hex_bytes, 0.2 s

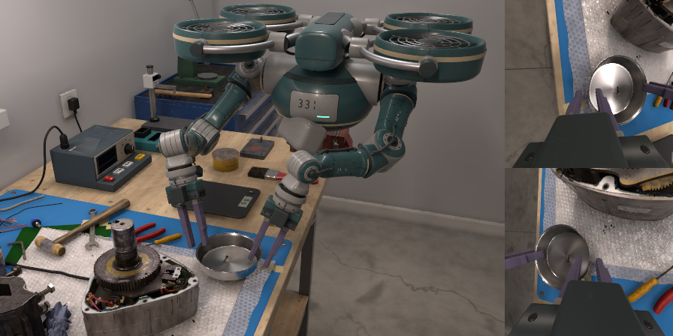R -120 625 907, 23 91 -35, -89 34 29, 26. L 22 638 861, -39 91 -15, -90 -34 28, 26. Camera 678, 0 44 90, 100 -1 0

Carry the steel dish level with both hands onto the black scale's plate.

7D680389B80D8077FFAB67F07F8836800800800AC8
